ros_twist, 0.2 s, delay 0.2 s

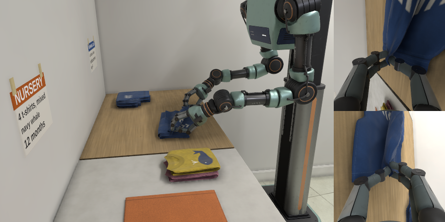R 433 -129 41, 75 43 -50, 56 0 83, 0, tips 0 -5 142, 12 9 145, -12 8 144. L 533 167 43, 81 -23 -54, -56 1 -83, 0, tips 0 6 141, 12 -10 145, -12 -9 145. Base. Camera 649 1272 518, -7 -94 -33, -100 9 -4

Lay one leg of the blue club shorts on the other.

right_twist: {linear: {x: 0.005, y: -0.008, z: 0.019}, angular: {x: 0.02, y: -0.33, z: 0.00}}
right_gripper: {position: 0.000}
right_thumb: {thumb_x: 0.000, thumb_y: 0.000, thumb_z: 0.000}
right_index: {index_x: 0.000, index_y: 0.000, index_z: 0.000}
right_middle: {middle_x: 0.000, middle_y: 0.000, middle_z: 0.000}
left_twist: {linear: {x: 0.006, y: 0.006, z: 0.017}, angular: {x: 0.02, y: -0.34, z: 0.00}}
left_gripper: {position: 0.000}
left_thumb: {thumb_x: 0.000, thumb_y: 0.000, thumb_z: 0.000}
left_index: {index_x: 0.000, index_y: 0.000, index_z: 0.000}
left_middle: {middle_x: 0.000, middle_y: 0.000, middle_z: 0.000}
cmd_vel: {linear: {x: 0.000, y: 0.000}, angular: {z: 0.00}}
